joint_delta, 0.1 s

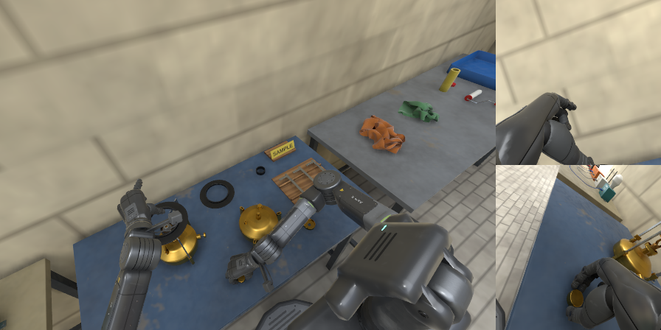R joints 71 12 -104 109 40 -52 47, 306 123 15, 0 0 -100, 41 91 0, 28, tips 14 22 125, 24 65 126, 6 65 126, -9 40 66, -21 39 60. L joints 53 60 -33 118 35 -54 63, 556 262 370, 64 -31 -70, -76 -17 -63, 71, tips 15 12 123, 15 -104 124, 6 -43 74, -10 -40 66, -22 -39 60. Torso joints 360. Base. Camera 39 205 939, 59 -33 -74, -54 -84 -5

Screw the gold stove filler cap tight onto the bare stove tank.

R495501498497493503501483t501505499i500499500m500499500r500501499l501500500 L500500500499501500499501t500500500i501498500m500500500r500500500l500500500 B500500500
